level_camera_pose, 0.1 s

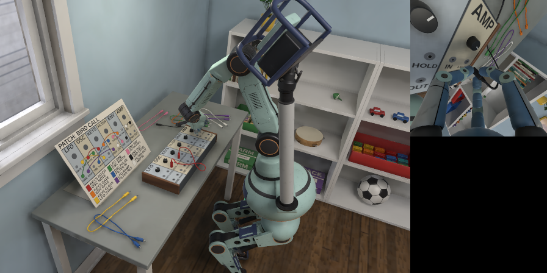R 42 946 1430, 24 71 66, 21 -70 68, 12, tips 0 -19 148, 11 3 147, -11 3 146. Base. Camera 1787, 4 58 81, 100 -7 0
R511737607524571566521430568012t500500500i500500500m500500500 B500500500

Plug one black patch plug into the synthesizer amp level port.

R511739608523571567522429567000t500502499i484496492m516496491
